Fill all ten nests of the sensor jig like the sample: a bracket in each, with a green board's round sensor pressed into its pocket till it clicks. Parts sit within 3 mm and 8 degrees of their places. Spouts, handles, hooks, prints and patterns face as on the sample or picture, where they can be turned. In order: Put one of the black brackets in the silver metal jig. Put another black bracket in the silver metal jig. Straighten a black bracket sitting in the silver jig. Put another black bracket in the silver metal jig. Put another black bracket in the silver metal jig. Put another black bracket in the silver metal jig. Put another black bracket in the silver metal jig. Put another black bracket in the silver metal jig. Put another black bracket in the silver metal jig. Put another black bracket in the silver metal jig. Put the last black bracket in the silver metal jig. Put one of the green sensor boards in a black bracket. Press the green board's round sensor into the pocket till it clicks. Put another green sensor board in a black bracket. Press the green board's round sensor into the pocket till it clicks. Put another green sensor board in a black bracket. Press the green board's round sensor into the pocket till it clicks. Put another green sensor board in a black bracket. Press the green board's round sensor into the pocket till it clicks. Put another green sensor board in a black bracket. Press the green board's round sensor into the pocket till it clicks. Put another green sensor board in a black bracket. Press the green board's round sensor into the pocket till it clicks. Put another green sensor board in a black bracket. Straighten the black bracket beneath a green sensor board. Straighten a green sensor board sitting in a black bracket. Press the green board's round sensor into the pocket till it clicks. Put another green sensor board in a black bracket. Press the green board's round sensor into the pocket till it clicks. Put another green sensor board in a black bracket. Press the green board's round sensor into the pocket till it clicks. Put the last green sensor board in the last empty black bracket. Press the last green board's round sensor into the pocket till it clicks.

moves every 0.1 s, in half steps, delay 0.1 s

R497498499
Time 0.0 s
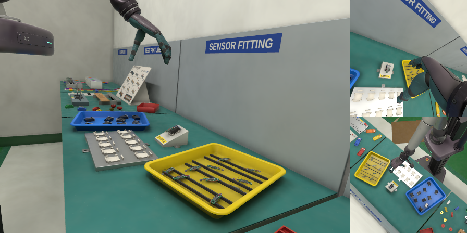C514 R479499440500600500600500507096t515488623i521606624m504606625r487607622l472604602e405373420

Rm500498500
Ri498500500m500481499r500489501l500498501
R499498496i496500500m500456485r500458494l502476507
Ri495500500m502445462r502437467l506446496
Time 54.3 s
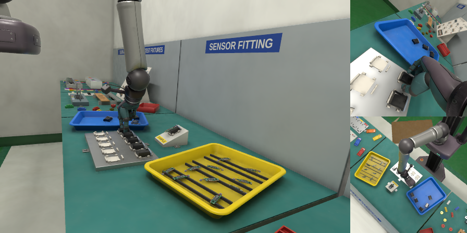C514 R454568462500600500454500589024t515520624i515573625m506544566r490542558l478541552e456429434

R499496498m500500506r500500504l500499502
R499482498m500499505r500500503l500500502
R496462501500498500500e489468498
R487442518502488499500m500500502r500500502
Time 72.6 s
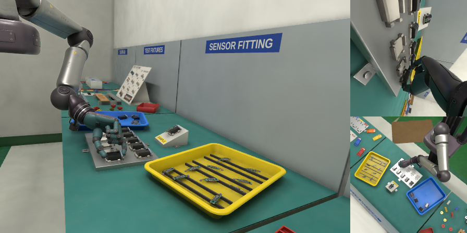C514 R459568400538560430588500548025t515522625i515579625m506544566r490542559l478541553e401483490

Rt500492500i500501500m500500506l501498503
Ri500498500m500500506l501498503
Ri500497500m500500504r500500502l501499503
Rr500500502
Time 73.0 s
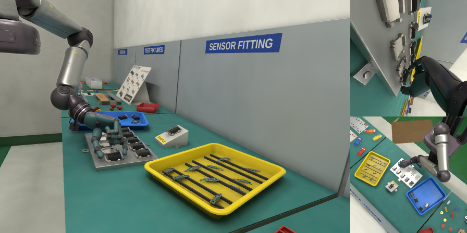C514 R459568400538560430588500548034t515514625i515581625m506544573r490542561l479538557e401483490

R499498498r500500502
R499482498503500501500m500500501r500500502l500500501
R500464500508500504500l500500501
R499454503524500512500r500499501
R496456506543500523500r500499501l500501501
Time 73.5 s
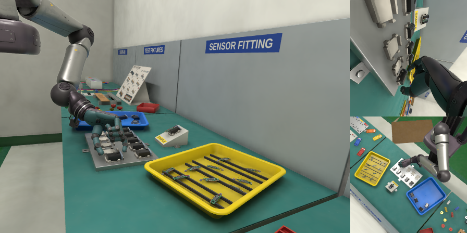C514 R459564401538562431588500548034t515513625i515580625m506544574r490542564l479538559e402481491

R494460507559500532500
R492462507564500536500r500499501
R491468505557502532500
R491476503543502524500r500499501
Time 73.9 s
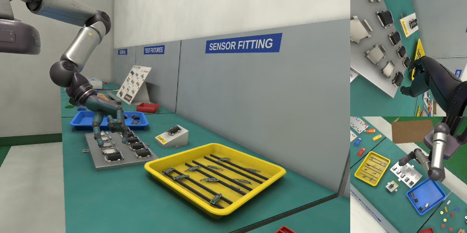C514 R458558403523588458588500548034t515513625i515580625m506544574r490541565l478539559e426464482

R494486502526500514500
hold
hold
R499498498500500500500
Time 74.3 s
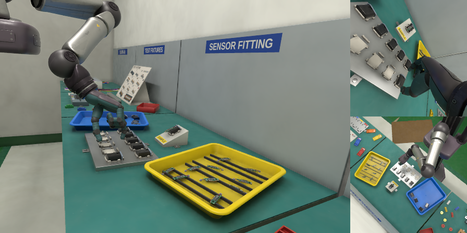C514 R457556404517593468588500548034t515513625i515580625m506544574r490540566l478539559e432460478

hold
hold
R496500518502500499500t500498500i500501500
R493500543504498500500e469478526
R485500587508496504500e442450545
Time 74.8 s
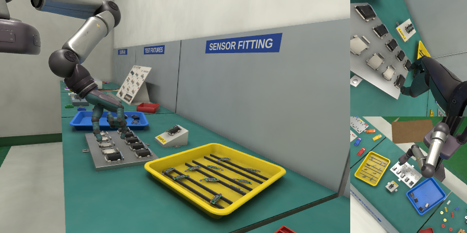C514 R457556407517593469588500548035t515512625i515581625m506544574r490540566l478539559e431458479

R479500621510494505500i500501500
R474500648511494507500
R473498662514492508500e400402546
R472498666514492508500
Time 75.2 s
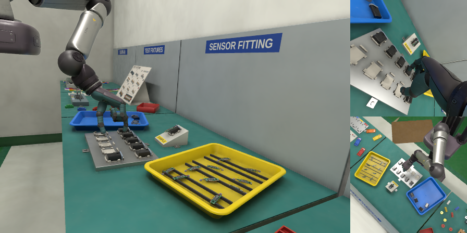C514 R453556430515596475586500551036t515512625i515582625m506544574r490540566l478539559e416445488

R472498666515492507500
R473500668515492507500
R472498666515492507500e416434510
R473498668514492508500
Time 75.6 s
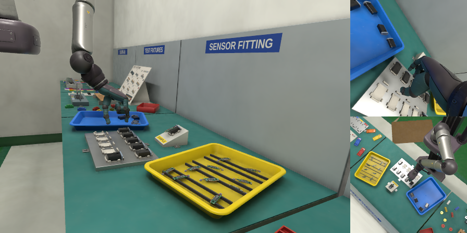C514 R450556456513598483584499554036t515512625i515582625m506544574r490540566l478539559e405434491

R470498667513492506500
R471498669515492505500
R472498666515492505500
R473498668515492505500
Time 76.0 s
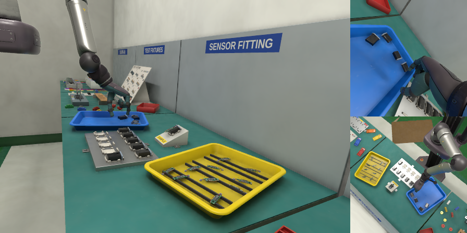C514 R444556489509599492581497559036t515512625i515582625m506544574r490540566l478539559e390425492

R472500666515492505500e453500507
R473502662515492505500e457512510
R474506648515492505500e466524511
R482520607e481538513
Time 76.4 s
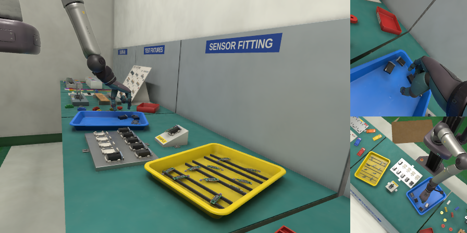C514 R440557514507600500579495561036t515512625i515582625m506544574r490540566l478539559e384425492

R489532562507498502500e490544514
R496530523e498536511
Re498522507
R500504500
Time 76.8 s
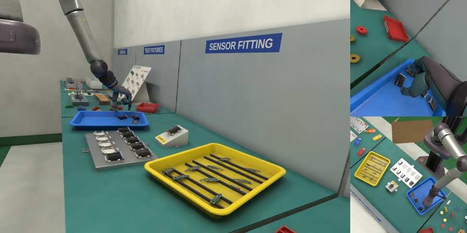C514 R438562526505600503578494563036t515512625i515582625m506544574r490540566l478539559e381431495

hold
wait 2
R499516496
R499532496
R499546496
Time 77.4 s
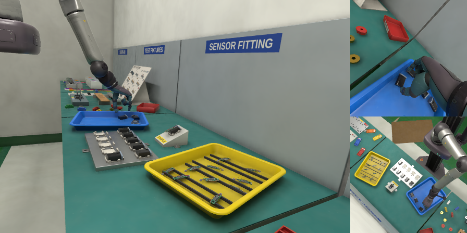C514 R438562526505600504578493563036t515512625i515582625m506544574r490540566l478539559e381432495

R499544498
R499530498
hold
hold
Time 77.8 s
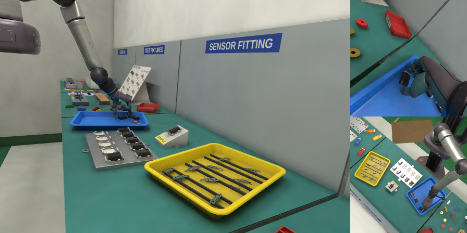C514 R438570526505600503578494563036t515512625i515582625m506544574r490540566l478539559e382440497

Rt500505500i500495500
hold
Ri500495500
Rt500504500i500495500
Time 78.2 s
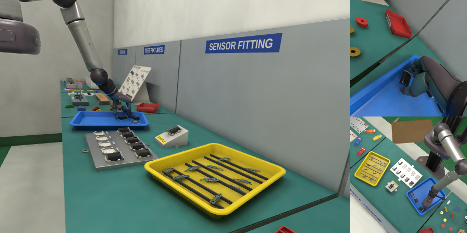C514 R438570526505600504578494562030t515516625i515577626m506544574r490540566l478539559e382440497

Rt500504500i500495500
Rt500504500i500495500
Rt500505500i500495500
Rt500502499i500497499
